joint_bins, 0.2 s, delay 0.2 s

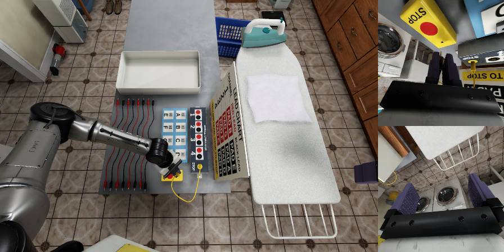R joints -13 116 11 131 108 -71 43, 355 -375 477, 0 0 -100, 0 -100 0, 94. L joints 52 41 -108 111 64 -44 -43, 274 97 83, -22 -41 -88, 89 -45 -1, 10. Torso joints 627. Head 17 69. Camera 213 17 850, 34 11 -93, 30 -96 0

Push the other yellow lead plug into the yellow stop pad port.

128 128 128 128 128 128 128 255 127 128 128 127 127 128 128 1 128 128 128
